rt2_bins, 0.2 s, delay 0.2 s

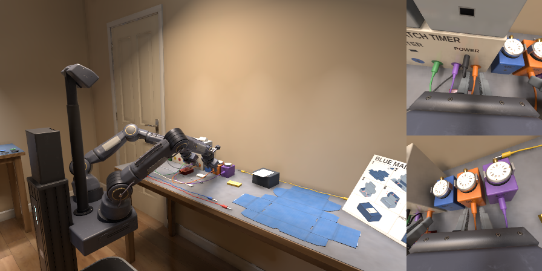R 688 -278 52, 64 19 -74, -2 -97 -26, 24. L 684 -126 50, 69 2 -72, 2 -100 -1, 20. Base. Camera -456 -1138 560, 75 63 -20, 64 -77 1

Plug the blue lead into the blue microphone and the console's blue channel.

0 106 117 136 124 131 102 198 111 132 155 128 129 154 208 128 128 128
